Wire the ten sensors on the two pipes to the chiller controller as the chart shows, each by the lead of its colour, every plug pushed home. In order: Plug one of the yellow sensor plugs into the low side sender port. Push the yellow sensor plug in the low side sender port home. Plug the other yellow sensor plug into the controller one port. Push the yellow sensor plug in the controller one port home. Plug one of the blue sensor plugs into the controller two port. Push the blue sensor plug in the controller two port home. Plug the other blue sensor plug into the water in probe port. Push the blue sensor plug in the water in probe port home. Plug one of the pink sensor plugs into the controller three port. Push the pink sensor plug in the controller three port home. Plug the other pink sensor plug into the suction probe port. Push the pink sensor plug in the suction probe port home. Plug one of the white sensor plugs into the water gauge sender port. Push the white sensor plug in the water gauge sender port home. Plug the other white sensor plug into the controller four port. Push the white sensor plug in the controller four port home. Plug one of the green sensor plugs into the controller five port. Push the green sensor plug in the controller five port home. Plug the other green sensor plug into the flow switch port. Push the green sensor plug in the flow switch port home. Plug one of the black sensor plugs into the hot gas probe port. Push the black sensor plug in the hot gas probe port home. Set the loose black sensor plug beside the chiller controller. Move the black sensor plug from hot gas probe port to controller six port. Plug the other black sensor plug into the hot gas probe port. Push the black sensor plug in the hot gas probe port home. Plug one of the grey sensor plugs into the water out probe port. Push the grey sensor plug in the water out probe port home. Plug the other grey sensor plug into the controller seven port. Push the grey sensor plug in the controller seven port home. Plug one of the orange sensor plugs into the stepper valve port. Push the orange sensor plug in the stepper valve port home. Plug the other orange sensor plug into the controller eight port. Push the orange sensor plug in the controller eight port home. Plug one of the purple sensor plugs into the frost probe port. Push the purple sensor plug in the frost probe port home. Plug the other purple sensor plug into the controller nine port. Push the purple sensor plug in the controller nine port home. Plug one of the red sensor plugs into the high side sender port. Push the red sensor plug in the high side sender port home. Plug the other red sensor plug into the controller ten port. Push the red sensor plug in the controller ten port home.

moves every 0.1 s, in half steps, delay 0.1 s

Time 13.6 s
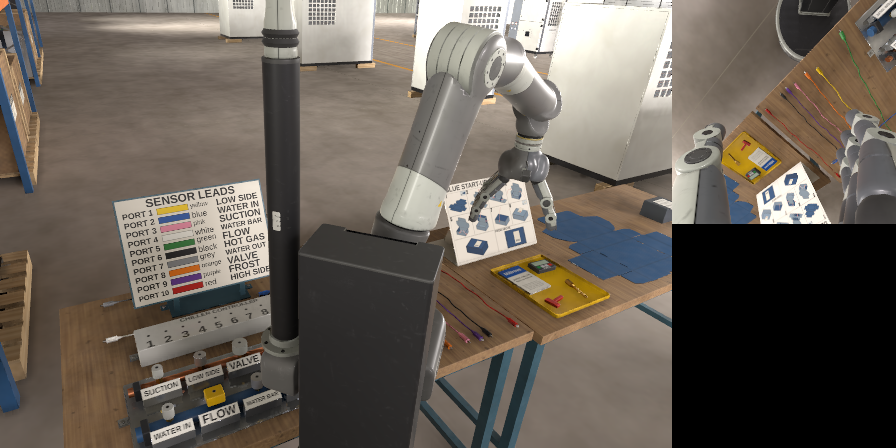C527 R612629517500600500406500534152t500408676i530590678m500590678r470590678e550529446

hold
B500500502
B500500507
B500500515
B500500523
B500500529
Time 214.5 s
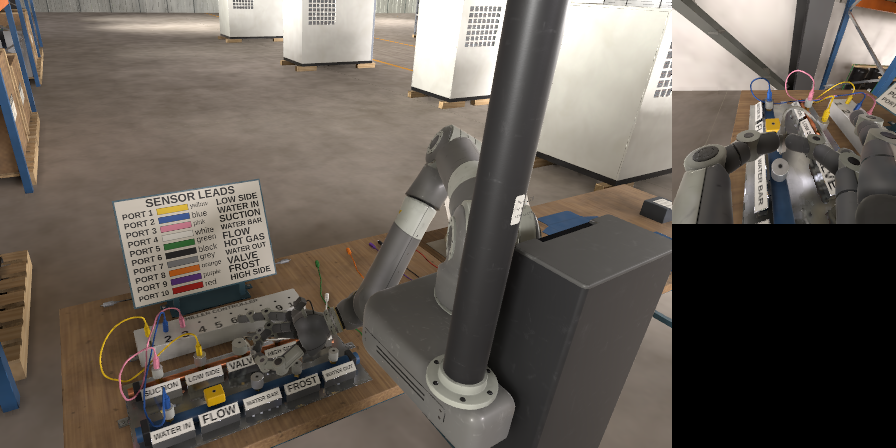C527 R459691455409532475472495596005t500483659i530594676m500511661r470594676e567587506

R500500500t500511493i500495502m500483490r500495502
Rt500510494i500497501m500484491r500498501
Ri500501500r500501500
hold
hold
R500510500500500502500
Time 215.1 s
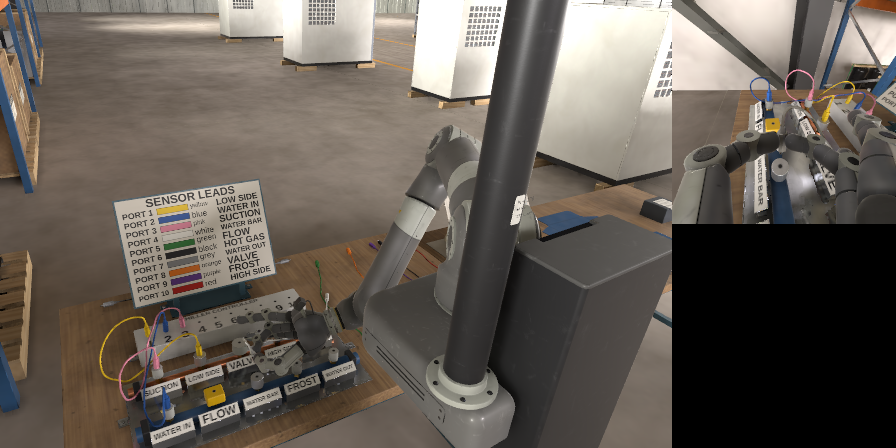C527 R459691455409532475472495596005t500483660i530593677m500511662r470593677e567587506

R498520500501500504500
R498530500499500506500i500501499r500501500
R498536502499500506500
R498532502499500504500
R500526500
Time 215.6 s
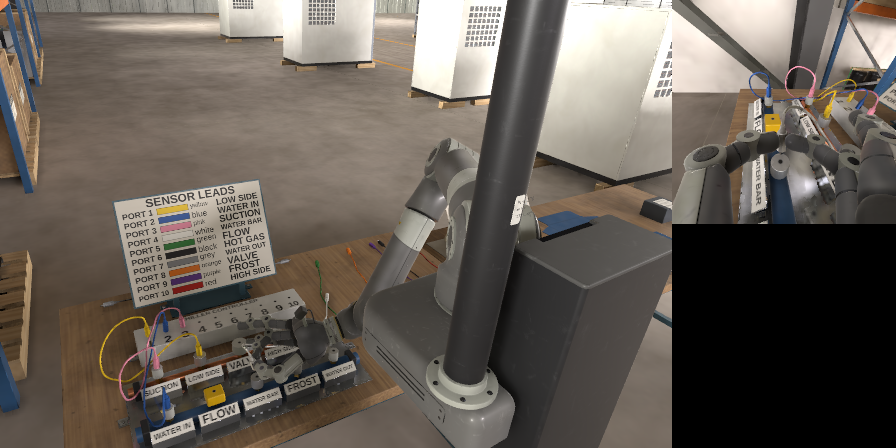C527 R459697455407529475472495596005t500483660i530594677m500511662r470594677e567595505

R502520500
R502514500
R504510501
R509510503t500512493m500481489
R509508503t500514491m500479486
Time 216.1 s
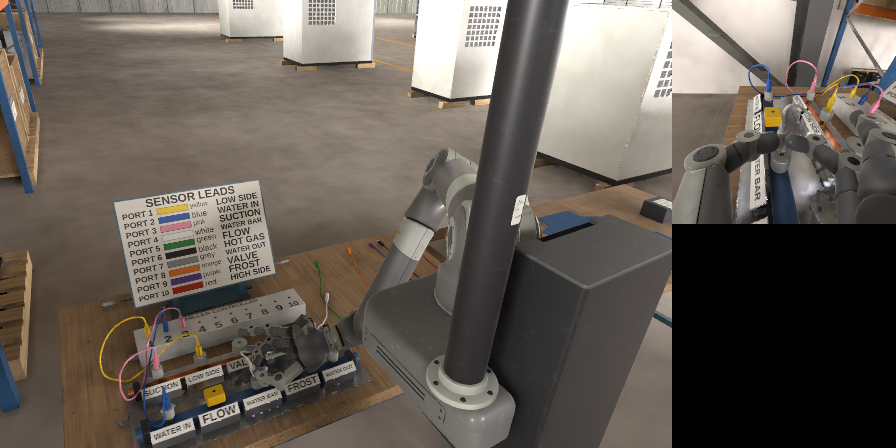C527 R459702455407527475472495596005t500483659i530594676m500511662r470594677e566600505

R507508503t500515490m500476484
Rt500517489m500474482
Rt500519488m500472480
R504506501t500519487m500471478
hold
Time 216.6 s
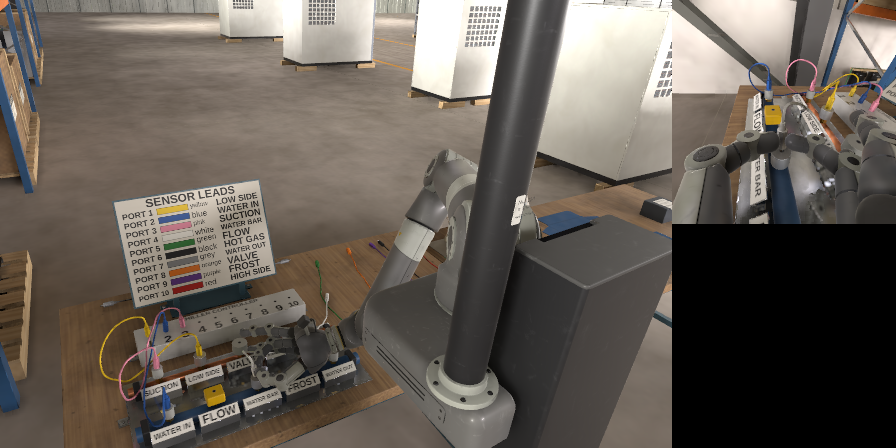C527 R460702456407527475472495596005t500483660i530594676m500511662r470594677e567600505

Rt500519487
hold
R504506501502500500500
R504506501500500502500
R504506501499500506500
R502506502497500509500
R500508502497498509500
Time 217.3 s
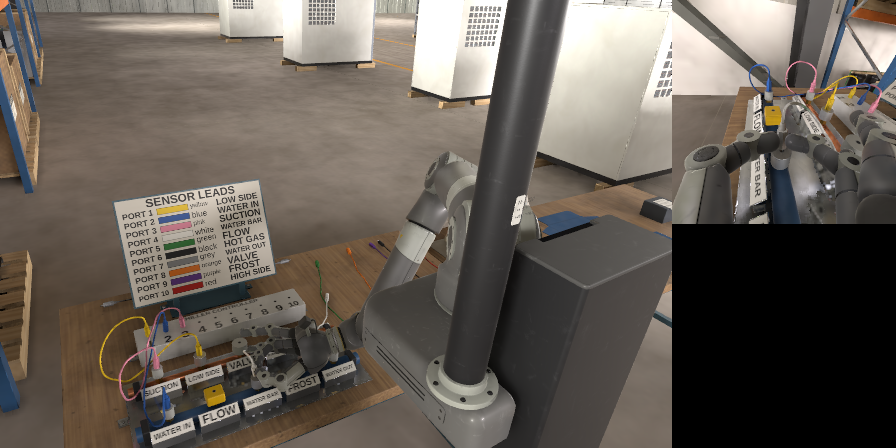C527 R460702456406524475472494596005t500483660i530594676m500511662r470594677e568602505

R500512502497498507500
R500514500
R500514500
R500512500
hold
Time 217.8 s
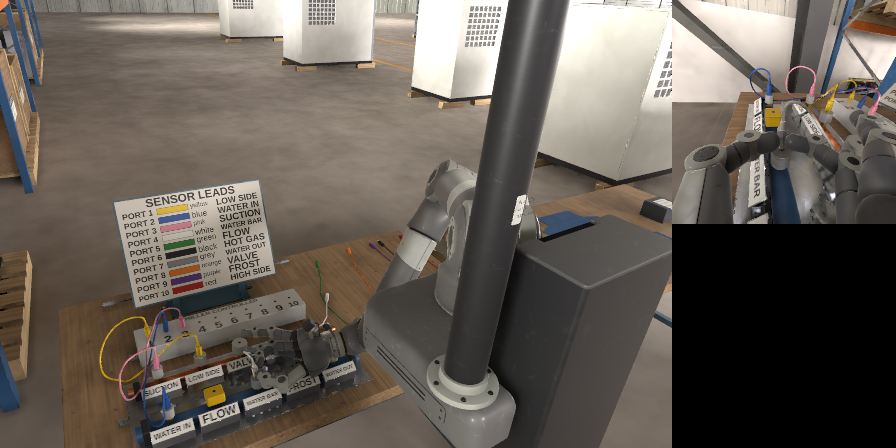C527 R460703456405519473472495596005t500483660i530594676m500511662r470594677e568607504

hold
hold
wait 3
Ri500501500m500471479r500501499
Rt500513491i500509496m500480486r500510495
Rt500502496i500520489m500496494r500520488
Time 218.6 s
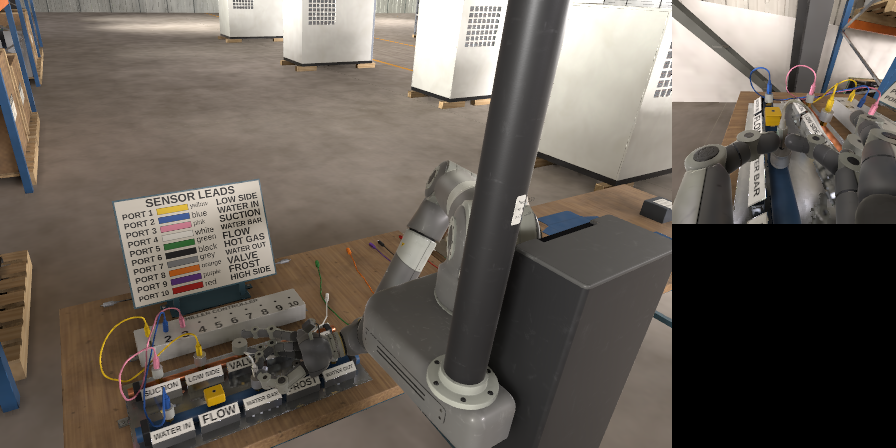C527 R460704456405519473472495596005t500483660i530595676m500511662r470594676e568607504

Rt500496499m500507498r500527483
R500506500t500495499i500516489m500509498r500521485
Rt500495499i500514489m500510500r500512490
Rt500497500m500505501r500506494
Rt500499500m500501501r500505495
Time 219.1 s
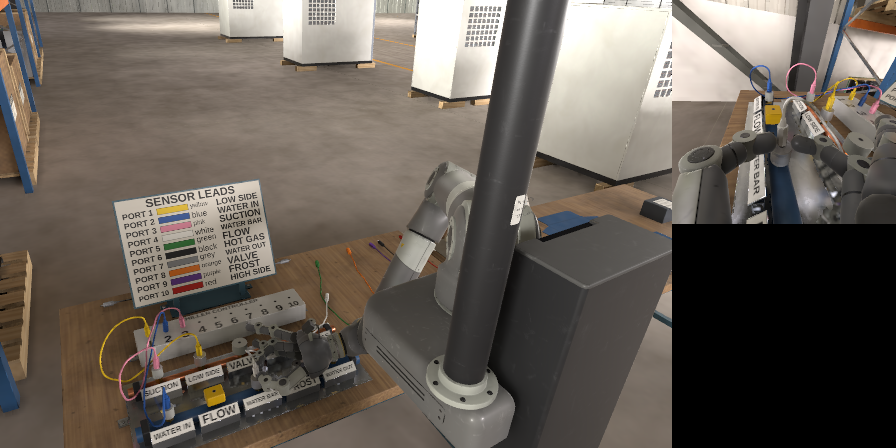C527 R460705456406519473472495596018t500479658i530620661m500520659r470620661e568607504

Rr500506494
R498498500503502495500r500506494
R496496499504502487500m500499500
R495494497505502479500r500504496
R493494497508502474500r500503497
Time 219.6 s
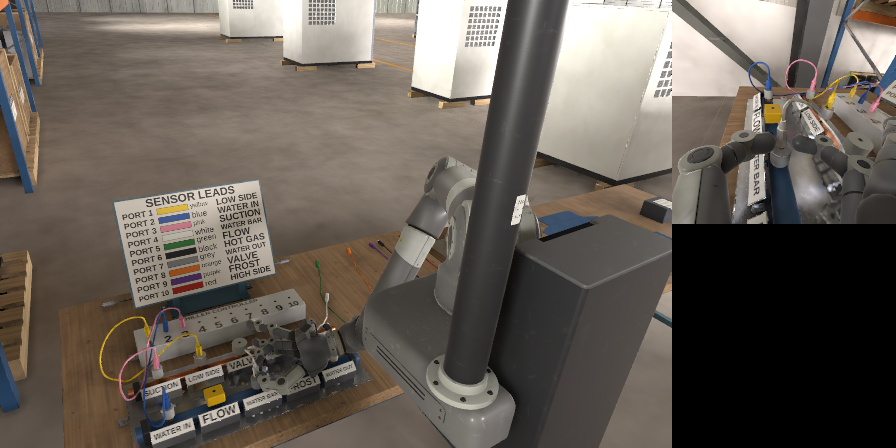C527 R459704456407526475472495596018t500478658i530624657m500520660r470621660e567604504

R493494497509500472500
R493492497508500474500r500503497
R493494497506502479500r500503497
R495496497504500485500r500503497
R498498500503500491500r500503497
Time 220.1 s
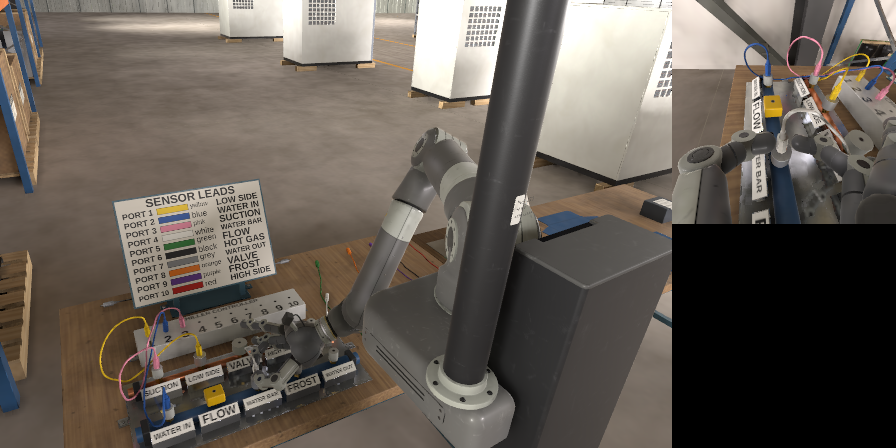C527 R458703455416549478472495596018t500478658i530624657m500519660r470619662e557587506

Rr500503497
R500500500r500503497
Rr500503497
Rr500503497
Rr500504496
hold
Rr500506495
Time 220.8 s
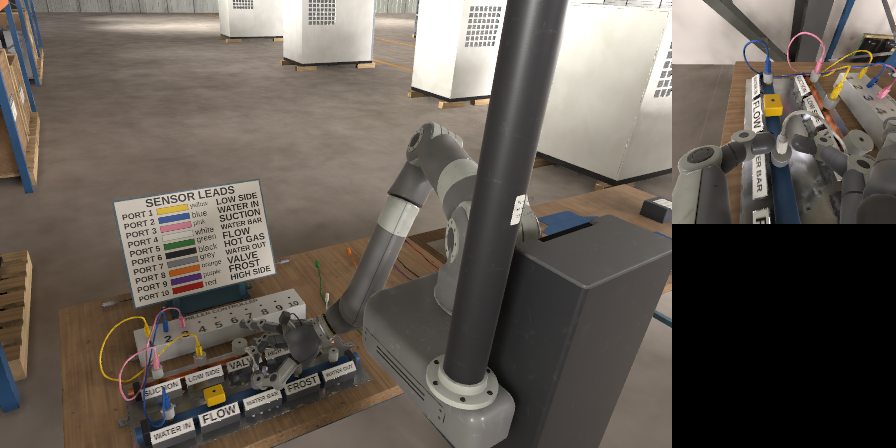C527 R458703455416550479472494596018t500478658i530624657m500519660r470615665e556585506

Rt500505500m500495500r500509492
hold
Rt500505500m500495500
Rt500499500m500498500
Rt500506496i500497503m500489494r500503497
Rt500512493i500493506m500480488r500499500
